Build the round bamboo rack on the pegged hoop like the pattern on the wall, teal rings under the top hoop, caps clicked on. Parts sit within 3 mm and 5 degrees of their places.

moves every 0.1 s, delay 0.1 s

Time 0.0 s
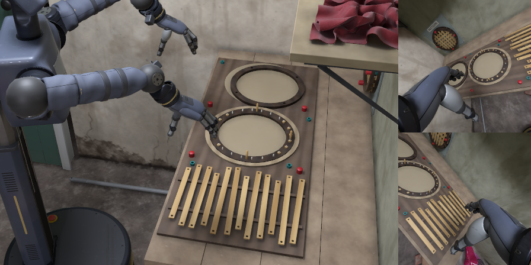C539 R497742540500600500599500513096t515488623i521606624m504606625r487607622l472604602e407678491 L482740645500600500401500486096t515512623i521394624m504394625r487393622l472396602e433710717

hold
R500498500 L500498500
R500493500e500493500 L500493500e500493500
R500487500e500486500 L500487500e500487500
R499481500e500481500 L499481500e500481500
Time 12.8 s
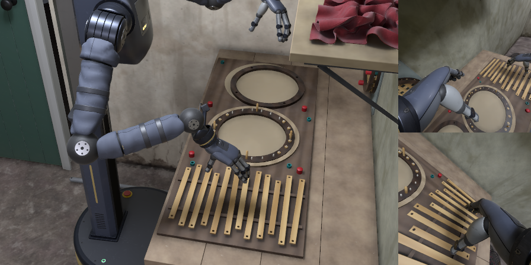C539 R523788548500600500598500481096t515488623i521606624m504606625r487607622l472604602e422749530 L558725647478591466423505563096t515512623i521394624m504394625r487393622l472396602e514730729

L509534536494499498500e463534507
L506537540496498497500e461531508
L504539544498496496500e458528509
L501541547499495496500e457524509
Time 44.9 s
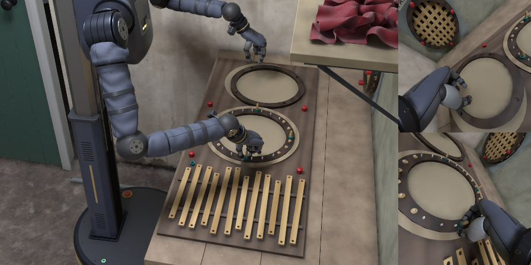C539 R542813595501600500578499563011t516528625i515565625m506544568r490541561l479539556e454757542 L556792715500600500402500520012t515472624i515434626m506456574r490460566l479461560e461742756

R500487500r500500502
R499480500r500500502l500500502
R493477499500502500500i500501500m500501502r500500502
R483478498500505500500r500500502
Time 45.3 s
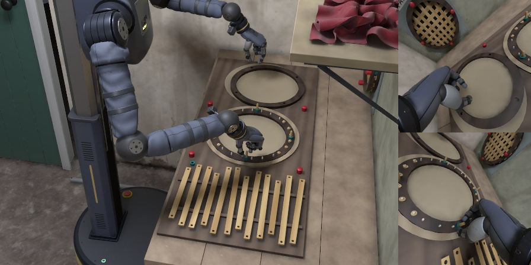C539 R542808595501600500578499563010t516528625i515565625m507543573r490541564l478539559e454757541 L556792715500600500402500520012t515472624i515434626m506456574r490460566l479461560e461742756

R470484497500508500500
R458493496500511501500r500499501l501500500
R450501495500513501500
R447506495500514500500
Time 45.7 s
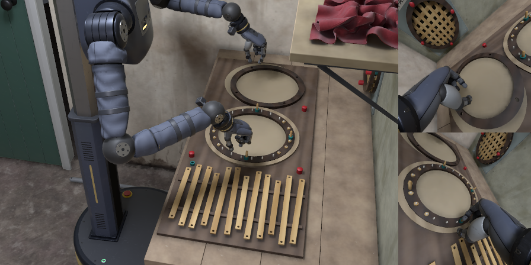C539 R527801593500600500586500551011t516528625i515566625m507543574r490540566l479539560e436756537 L556792715500600500402500520012t515472624i515434626m506456574r490460566l479461560e461742756

R447509495500514500500
R448511496500514501500
R454512496500512501500
R464513497499509500500
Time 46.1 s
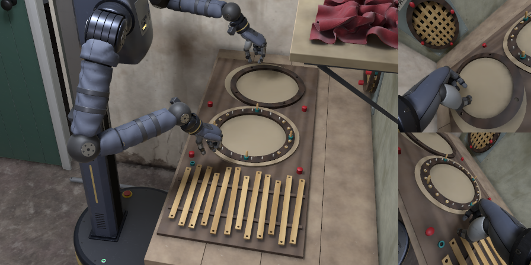C539 R504805590500600501595500532011t516528625i515566625m507543574r490540566l479539559e412753539 L556792715500600500402500520012t515472624i515434626m506456574r490460566l479461560e461742756

R477512498499506500500
R489509499500504501500
R496506499
R499502499500500500500
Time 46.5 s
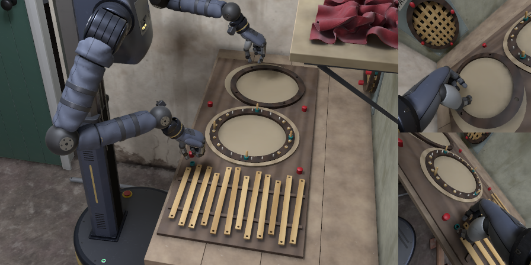C539 R496810589500600500597500524011t516528625i515566625m507543574r490540566l479539559e404751542 L556792715500600500402500520012t515472624i515434626m506456574r490460566l479461560e461742756

hold
R500500500
hold
hold
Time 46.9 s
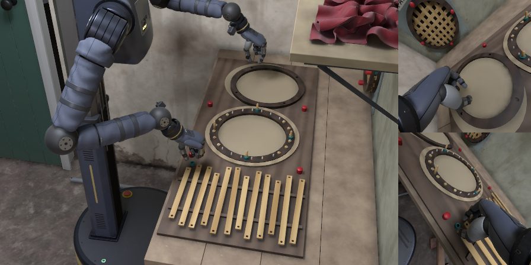C539 R496810589500600500597500524011t516528625i515566625m507543574r490540566l479539559e404751542 L556792715500600500402500520012t515472624i515434626m506456574r490460566l479461560e461742756

hold
R500503500
R500507500
R499510501
R499512500
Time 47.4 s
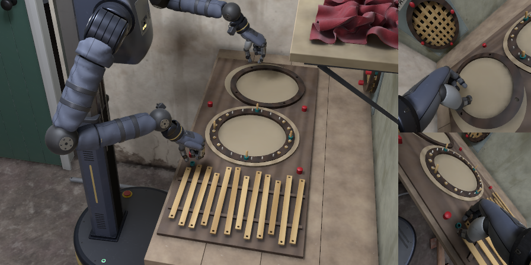C539 R495813589500600500597500524011t516528625i515566625m507543574r490540566l479539559e404752543 L556792715500600500402500520012t515472624i515434626m506456574r490460566l479461560e461742756

R500510500
R500508500
hold
hold
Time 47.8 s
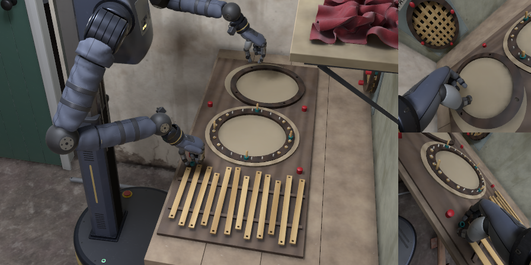C539 R495816589500600500597500524011t516528625i515566625m507543574r490540566l479539559e404752544 L556792715500600500402500520012t515472624i515434626m506456574r490460566l479461560e461742756

hold
Rt499506500i500495500
hold
Rt499506500i500495500
Rt500506500i500494500
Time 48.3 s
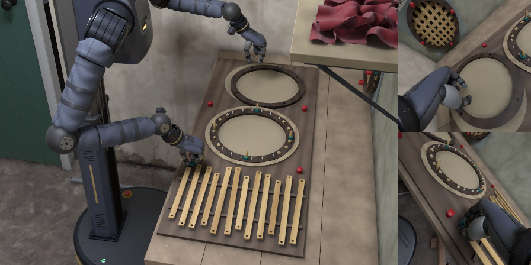C539 R495816589500600500597500524004t515533625i515562626m507543574r490540566l479539559e404752544 L556792715500600500402500520012t515472624i515434626m506456574r490460566l479461560e461742756

Rt500502500i500496500
Rt501505498i501495498
Rt501510496i501492496m500500497r500501498l500500498
Rt502513495i502489496r500500497
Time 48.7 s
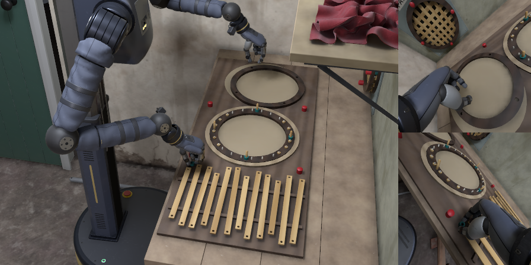C539 R495816589500600500597500524002t515534625i516560625m507544574r490540565l479539559e404752544 L556792715500600500402500520012t515472624i515434626m506456574r490460566l479461560e461742756

Rm500500497l501500497
Rm500500497r500500497
Rt501510497m500500497r500500497l501501498
Ri502488496m500500497l500500498
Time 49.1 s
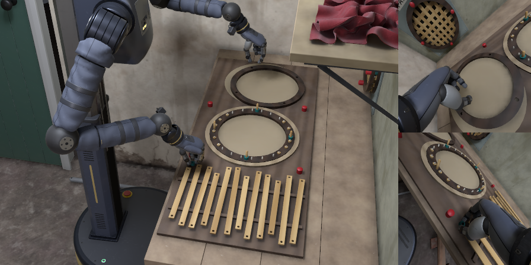C539 R495816589500600500597500524001t515536624i516560626m507544570r490540562l479540556e404752544 L556792715500600500402500520012t515472624i515434626m506456574r490460566l479461560e461742756

R500498500m500500497r500500497l500500498
R500495500
R501490502m500500497r500501497l500501498
R503484506
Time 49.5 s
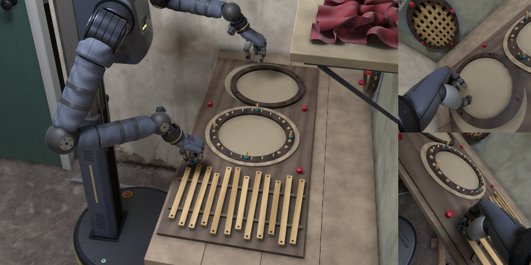C539 R496814590500600500597500524002t515535624i516560625m507544566r490540559l479540554e404752544 L556792715500600500402500520012t515472624i515434626m506456574r490460566l479461560e461742756

R506481513500499500500m500500497r500501498l500501498
R510481523
R514484533500498500500
R518488541500498500500m500501499r500501499l500501499
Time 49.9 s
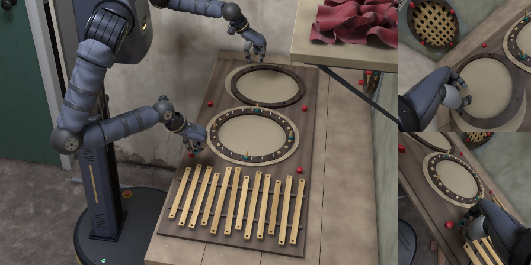C539 R499806599500600500597500526002t515535624i516560625m507544564r490541557l478541552e408757550 L556792715500600500402500520012t515472624i515434626m506456574r490460566l479461560e461742756

R520490545500498500500
R520491546500497500500
R520492546500497500500r499501499
R520494545500498500500e533514531
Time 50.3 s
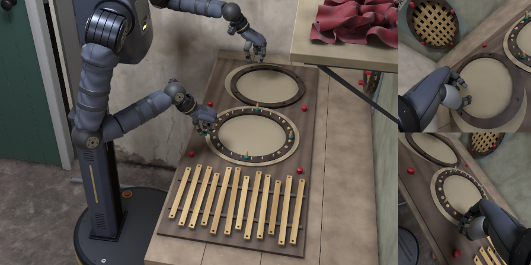C539 R508802619500600500596500529002t515535624i516560625m507545563r490542556l478542551e420767566 L556792715500600500402500520012t515472624i515434626m506456574r490460566l479461560e461742756

R518497541500498500500e538509515
R514500534500498500500e539505503
R510502524501498500500e531502498
R506503513e519500497
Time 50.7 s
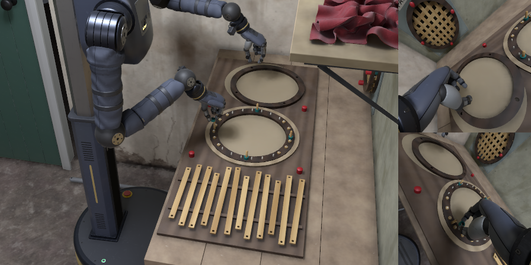C539 R514802635500600500595500532002t515535624i516560625m507545563r489542556l478542551e435769571 L556792715500600500402500520012t515472624i515434626m506456574r490460566l479461560e461743756

R502502506e509499497
R500501502
hold
hold
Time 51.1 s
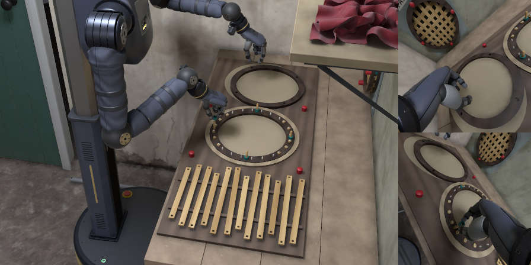C539 R515802636500600501595500532002t515535624i516560625m507545563r489542556l478542551e438769570 L556792715500600500402500520012t515472624i515434626m506456574r490460566l479461560e461742756

hold
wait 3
R500501499
R500503499
R499506499
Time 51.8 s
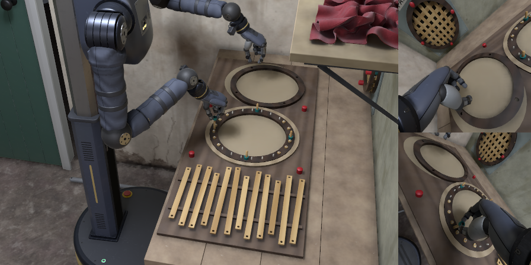C539 R515803636500600501595500532002t515535624i516560625m507545563r489542556l478542551e438769570 L556792715500600500402500520012t515472624i515434626m506456574r490460566l479461560e461742756

R499509500
R500511500
R500512500
R500515500
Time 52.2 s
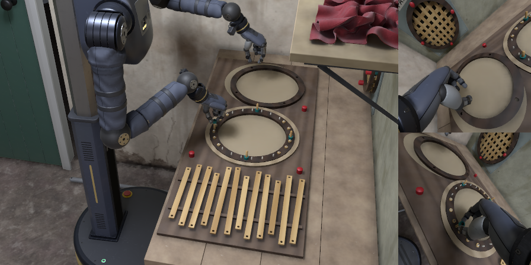C539 R515808636500600501595500532002t515535624i516560625m507545563r489542556l478542551e437769569 L556792715500600500402500520012t515472624i515434626m506456574r490460566l479461560e461742756

R500515500
R500512500
R500508500
hold
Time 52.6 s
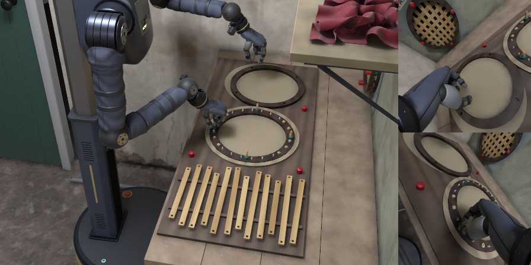C539 R515813636500600501595500532002t515535624i516560625m507545563r489542556l478542551e436769569 L556792715500600500402500520012t515472624i515434626m506456574r490460566l479461560e461742756

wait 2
Rt501505498i501494498
Rt500501500i500500501
Rt500499500i500502500
Rt500498500i500503500
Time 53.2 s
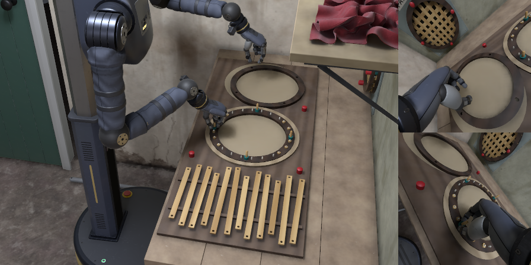C539 R515813636500600501595500532004t515534624i516561626m507545563r489542556l478542551e436769569 L556792715500600500402500520012t515472624i515434626m506456574r490460566l479461560e461742756

Rt500496500i500503499
Ri499503500
Rt500497500m500500502r500499502l500499501
Rt500498500m500499506r500499504l501498503
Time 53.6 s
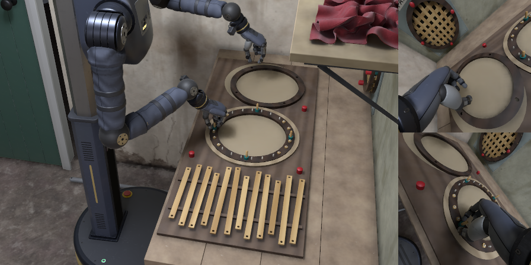C539 R515813636500600501595500532009t515530624i516564625m507545563r489542556l478542551e436769569 L556792715500600500402500520012t515472624i515434626m506456574r490460566l479461560e461742756

R499498499m500499507l501498506
R499495499r500499506
R500489500
R500482500m499500502r500499505l500500502
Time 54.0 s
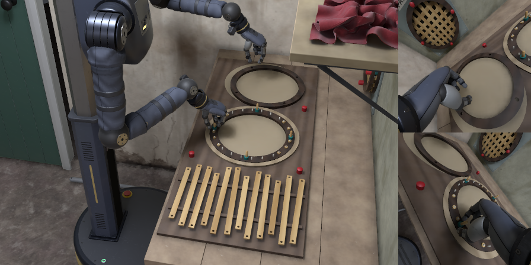C539 R515812636500600501595500532010t515529624i515565626m507544570r490541562l478540557e436769569 L556792715500600500402500520012t515472624i515434626m506456574r490460566l479461560e461742756

R499478495500501500500m499500502r500500502l500500502
R496478488499502500500r500500502
R491483478499504500500m500500502
R488491467498507500500m500500502l501500501
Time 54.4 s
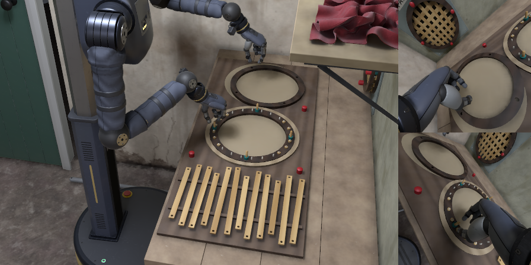C539 R514802632500600500595500530010t515529624i515565626m506544572r490540565l478539559e434769567 L556792715500600500402500520012t515472624i515434626m506456574r490460566l479461560e461742756

R485497458497508500500m500500502e479492473
R483501454497509500500
R483503453498509500500m500500501
R483504453498509500500
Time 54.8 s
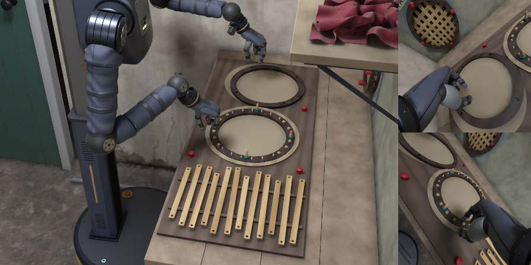C539 R507801614500600497598501518010t515529624i515565626m506543574r490540566l479539559e423764554 L556792715500600500402500520012t515472624i515434626m506456574r490460566l479461560e461742756

R483505453497509500500
R483505453497509500500
R483505453497509500500e477477472
R483505453497509500500
